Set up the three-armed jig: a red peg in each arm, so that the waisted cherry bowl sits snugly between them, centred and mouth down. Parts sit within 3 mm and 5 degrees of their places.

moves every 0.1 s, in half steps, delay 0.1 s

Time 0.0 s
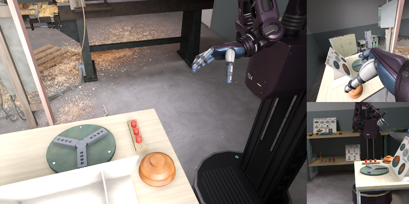C536 R541579388456561434412485545080t513490603i518589604m503590605r489590602l476588586e575517458

hold
B505500500
B517500500
B532499500
R489504496 B545498501
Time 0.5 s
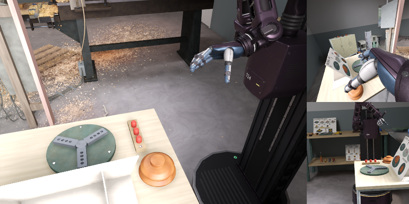C536 R538578388456560434412484545080t513490603i518589604m503590605r489590602l476588586e572517458

B554498501
B555499501
B550499500
B540499500
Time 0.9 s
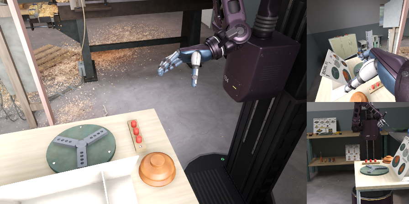C536 R514579383456561434412485544080t513490603i518589604m503590605r489590602l476588586e551517454

B526499500
hold
hold
hold
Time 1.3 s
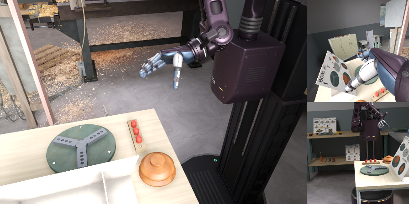C536 R505579381456561434412485544080t513490603i518589604m503590605r489590602l476588586e540517452

hold
hold
hold
hold
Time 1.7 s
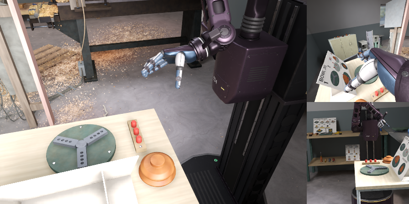C536 R506579381456561434412485544080t513490603i518589604m503590605r489590602l476588586e540517452

hold
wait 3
Rr500497501
Ri501500500m501500500r500480500l501490505
Ri502500500r501451484l504464503
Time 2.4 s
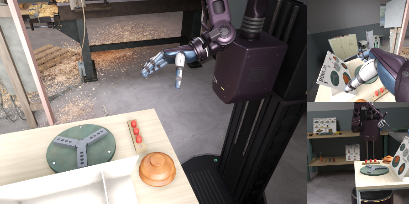C536 R506579381456561434412485544080t513490603i518589604m503590605r489590602l476588586e540517452

Rm502500500r502449462l506447484
Rr502466456l505456462
Rr501489470l502480462
Rl501497479
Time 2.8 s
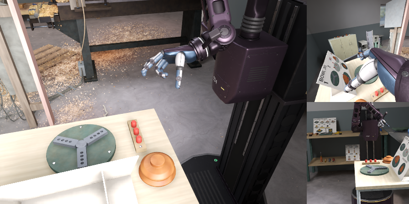C536 R506579381456561434412485544080t513490603i520589604m505590605r491535570l482535573e540517452

Rr500500498l500501493
Rr500500498
R502508501498502493500
R503522503495504482500l500500499e491502503
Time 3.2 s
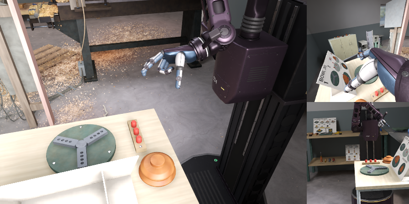C536 R506579381456561434412485544080t513489603i520589604m505590605r491533558l482533551e540517452

R506542508490508465500r500500498e483504507
R512560514485514449500e476506511
R522576515477520432500e466510515
R535584515472530416500e459514517
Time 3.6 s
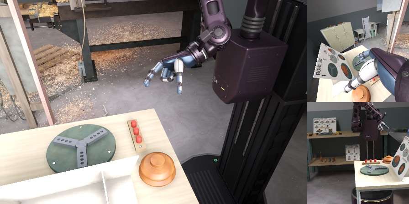C536 R508588383468565431414511550080t513489603i520589604m505590605r491533556l482533550e537517453

R552588514466540401500e451520522
R566580510459550389500e444524526
R577566501455564377500e439528529
R577544488453578370500e436534530
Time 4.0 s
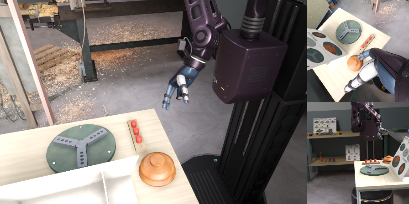C536 R519604385489560420459570558080t513489603i520589604m505590605r491533556l482533550e528521457

R570522476451592363500e431542533
R547498464452604359500e429550539
R515480459454614358500e429554541
R475472459456624360500e431560541
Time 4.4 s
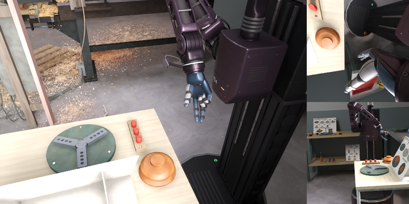C536 R531607380480542411562575522080t513489603i520589604m505590605r491533556l482533550e517527462

R434476469461630364500e434562542
R399492487465634372500e441564542
R375512511468634381500e450564539
R361538536473636391500
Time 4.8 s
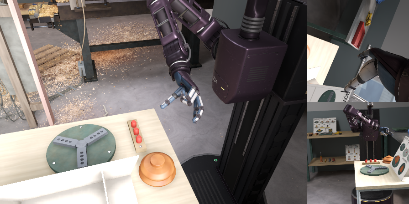C536 R516604376450553432579497439080t513489603i520589604m505590605r491533556l482533550e505539470

R365560563479630405500
R379578586488626419500
R401586603494618433500e475552528
R424584608500606448500e482540524
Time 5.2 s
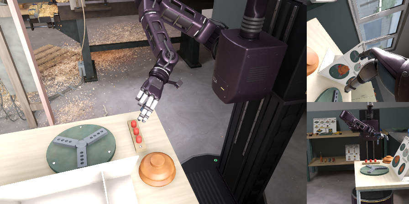C536 R491616390449580470493461408080t513489603i520589604m505590605r491533556l482533550e497551478

R448578605502590459500e487534521
R466566594506574468500
R480550578507558477500
R489534555507540485500
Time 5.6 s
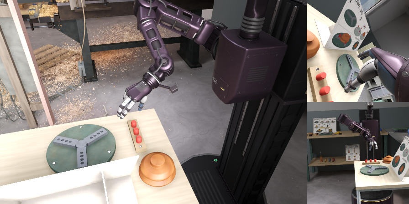C536 R481631411463593497435472429080t513489603i520589604m505590605r491533556l482533550e494559482

R497518530504522493500
hold
R502502501502502501500
hold
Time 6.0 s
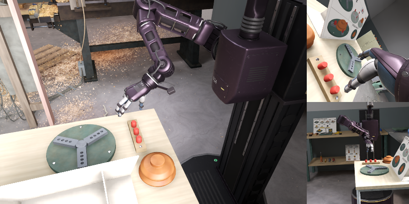C536 R481635417468595504424477439080t513489603i520589604m505590605r491533556l482533550e493561484

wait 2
R503498499
R502500501500498500500t500508501i500490501m500492500
R503506505501492498500t500512501i500485501m500488500
R505514512501484498500t500513501i500486501m500488500
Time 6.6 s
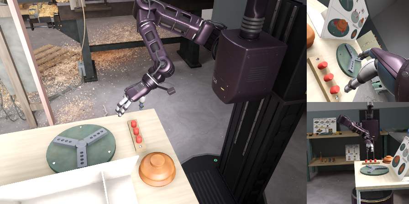C536 R481635417467594504425477438080t513491604i520587605m505588605r491533556l482533550e493561484

R506520521501474498500t500512500i500489500m500488500e504528560
R507526525501466498500t500512500i500489500m500488500e507542578
R506528529501462496500t500513500i500490500m500488500e514550588
R506532527501462496500t500504500i500500499m500499500e519552586
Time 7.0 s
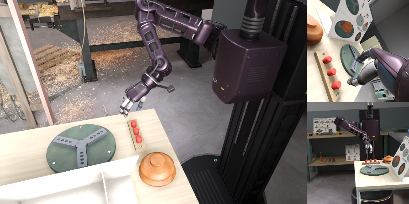C536 R481638420469595499435478428052t513507605i520570606m505572605r491533556l482533550e494566494

R505536525501464496500t501515498i500494499m500494499r500501498l500500498e522552572
R505540523501470498500t500503500i500498500m500496500r500501500l501500500e519548558
R503542516501480498500t501513497i500491499m500491498r500500499l501500499e513550544
R503538509501488498500t499497500i500500501m500499500e509548526
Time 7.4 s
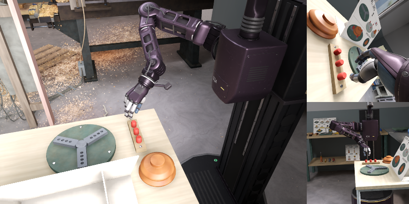C536 R482645425472596493453480414032t513519604i520563605m505565605r491534555l482533549e498575508

R503524503i500501500m500500501r500500501l500500501
Rm500502501r500500501l500500501
Rt500497501
R501498498
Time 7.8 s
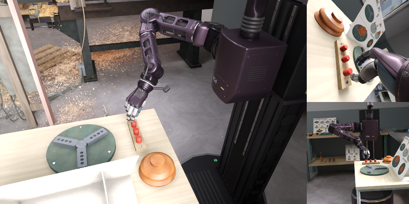C536 R483650427473596492458481411033t512517604i520562605m505563605r491534556l482533550e499582511

hold
hold
hold
R501498496
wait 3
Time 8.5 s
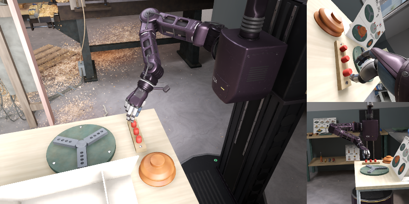C536 R483650426473596492458481412034t513516604i520563605m505563605r491534556l482533550e499581510

R503516499
R503534499t500505500i500496500m500495500
R501544498
R500538500t500505500i500496500m500495500
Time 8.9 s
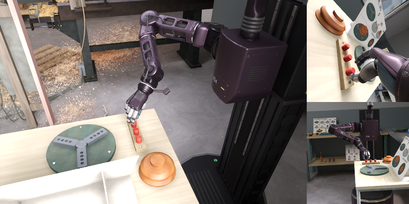C536 R483654426473596492458481412030t513518604i520561605m505561605r491534556l482533550e498584510

R500524500t500504500i500496500m500495500
R503510499t500504500i500496500m500495500
Rt500504500i500496500m500495500
Rt500504500i500496500m500495500
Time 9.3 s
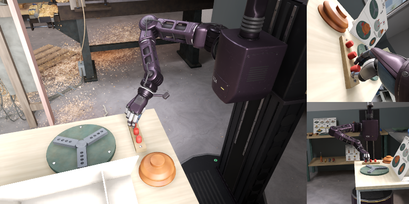C536 R483658426473596492458480412020t513523605i520556605m505555605r491534556l482533550e498589510

Rt500499500i500496500m500500499
Ri500496500m500500499
Ri500495500
Rt500505499i500499500m500498500
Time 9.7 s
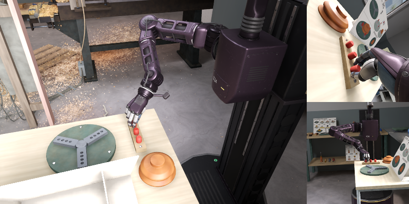C536 R483658426473596492458481412019t513522605i520552605m505555605r491534556l482533550e498589510

Rt501513497i499497499m500494499r500500498l500500498
Rt502517495i499496498m499493498
Ri499494498r500500497l501500498
R500486500t501514496i499493498m499492497l501501498
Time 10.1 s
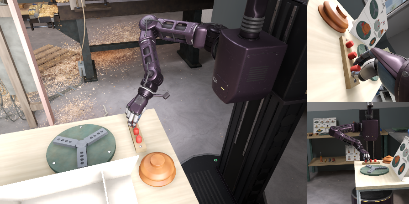C536 R483658426473596492458481412016t513525604i520552605m505554606r492534554l482533549e498589510

R500464500r500500498
R493440496r500500498l500500498e503446503
R483424488r500500498l500500498e503432497
R457432478500502500500e497432482
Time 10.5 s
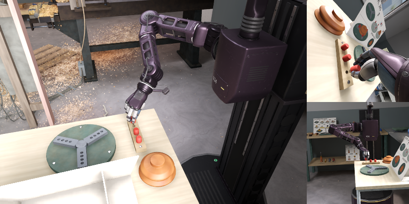C536 R482651426473596492458480412015t513525604i520552605m505553605r492534552l482533547e499584510

R427456465r500500498l500500498e487450460
R403480455500502500500e478464443
R395494453t500515496r500501498l500501498e475480433
R399502456499502502500t501517495i499492497m500491496r500501498e475490432
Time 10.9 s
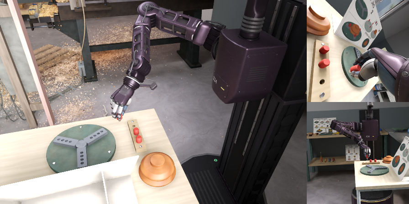C536 R467643420473596492457481412015t513525604i520552605m505553605r492534550l482533544e496573504

R406514458499504502500t501518494i499491497e477502434
R429526467t501519493m500490495r500501499l500501499e479518445
R458538481m500490496e485534468
R486536491i498491497r500501499e491536489
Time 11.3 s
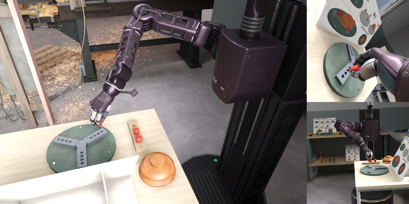C536 R450646413473596493455481413014t513525604i520551605m505553605r492535548l482535543e492572491

Re496522499
R503506499t500513496i499494498m500493497r500501499
Ri499494498
hold
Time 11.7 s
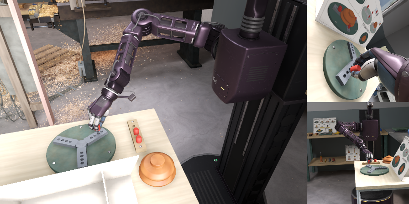C536 R449650412472596493455480413015t513525604i520551605m505553605r492536547l482535543e491577489

hold
R501502498501500498500
R501504498503500497500
R501508498503500497500
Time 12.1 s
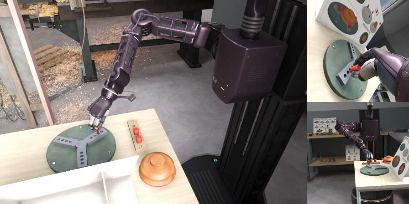C536 R449651412473596493455481413015t512525604i520551605m505553605r492536547l482535543e491577489

R503510499503500497500
R503512499
R503512499
R503510499
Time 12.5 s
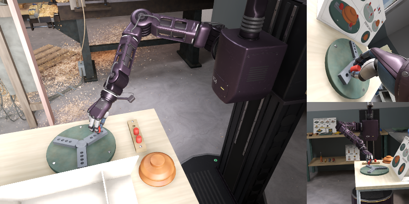C536 R449653412475597494455483413015t512525604i520551605m505553605r492536547l482535543e490576487

hold
hold
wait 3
R503498499
hold
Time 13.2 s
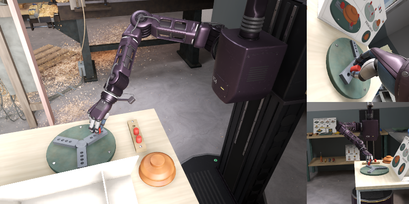C536 R449654412475597494455483413015t512525604i520551605m505553605r492536547l482535543e490578487

hold
R503506499
R503512499t501510498i499495499m500494498
R502512501t500503499i500498499m500498499
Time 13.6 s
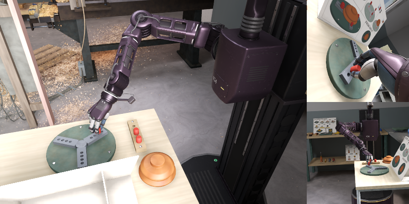C536 R449654412475597494455483413015t512525604i520551605m505553605r492536547l482535543e490578487

R502506501t500499500i500501500m500501500
R503502499t500497500i500504500m500503500
Rt500495500i500505500m500505500
Rt500491500i500511500m500509500r500499504l500499503
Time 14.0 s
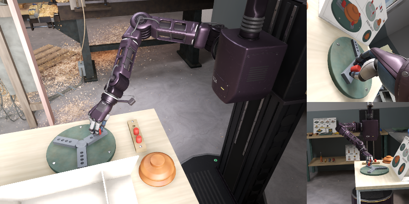C536 R449656412475597494455483413019t512523605i520553605m505555605r492536547l482535543e490580487

Rt500494500i500508500m500507500r500499503
Rt501494500m500504500r500498506l501498505
Rt501494500r500500503l500500503
Rt501494500r500500503
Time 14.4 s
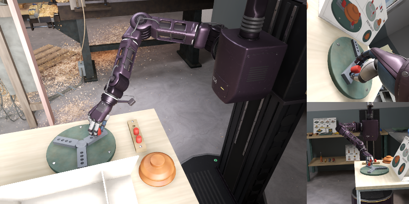C536 R449656412475597494455483413030t512519604i520562605m505563605r492535550l482534546e490580487

R504488501t501493501r500500502l500500501
R504470501l500500501
R515450500499500502500t501497501r500499502l501499502
R537442501499500504500t500502500
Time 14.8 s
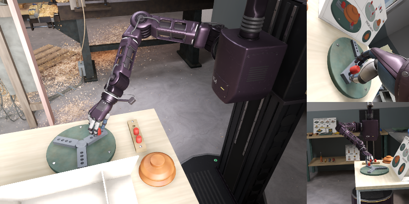C536 R449654413475597494455483413037t513513605i520562605m505563605r492534554l482534548e490578488

R566450504496502507500e514484542
R591472510495502509500
R606490510496504507500t500502500
R608498509497504503500
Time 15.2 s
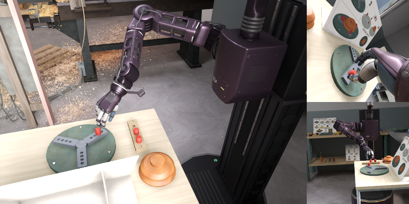C536 R460645413471595492455479413035t513515605i520562605m505563605r492534555l482533550e493574495

R605502508500504500500e502520513
R596510507501502496500e499516504
R576522505502502494500
R546532502
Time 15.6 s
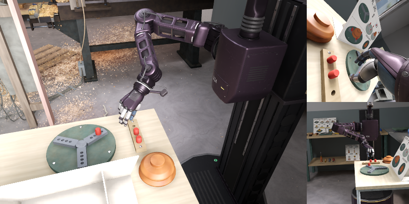C536 R480645415470595492453478415034t513516605i520562605m505563605r492534555l482533550e493579499

R519528500
R506516500
hold
hold
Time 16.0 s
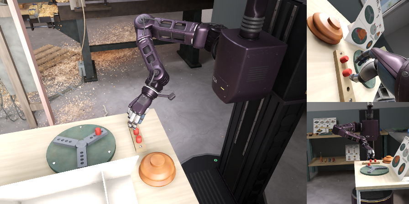C536 R486650416472596493452479415034t513516605i520562605m505563605r492534555l482533550e493584498

R501500498
R501502498
R501518498
R503532499t500505500i500495500m500495500
R503542499
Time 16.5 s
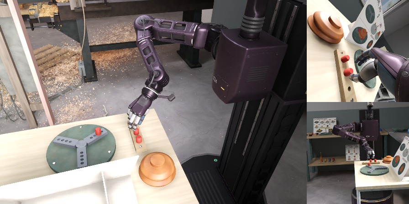C536 R486652416472596493452479415034t513516605i520562605m505563605r492534555l482533550e493585498

R501538498502500501500t500505500i500495500m500495500
R501524498t500505500i500495500m500495500
Rt500505500i500495500m500495500
Rt499505500i500495500m500495500
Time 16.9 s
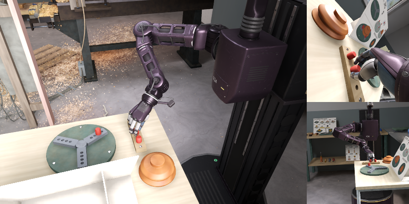C536 R486658416472596493452480415021t513522605i520556605m505556605r492534555l482533550e492591497

Rt499500500i500495500m500499500
Ri500495500
Rt500506499i499498500m500497499
Rt502515496i499496498m500493497r500500499l500500499
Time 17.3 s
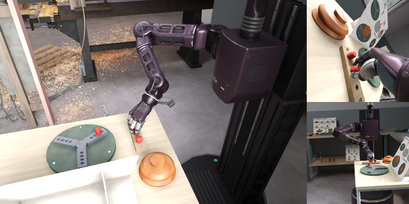C536 R486658416471596493452480415018t512522605i520551606m505555606r492534555l482533550e492591497

Rt502518495i499495498m500492497r500500497l500500498
hold
Ri499494498m500492497l501500498
Rr500500498l501500498
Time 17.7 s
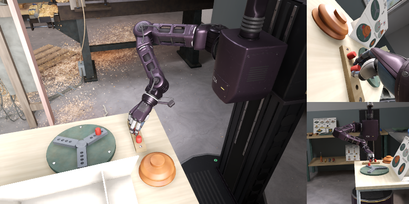C536 R486658416472596493452480415015t513525605i520552605m505555605r492534553l482533548e492591497

Rr500500498e502508507
Re510536520
Rr500500498l500500498e520562531
Re525572535
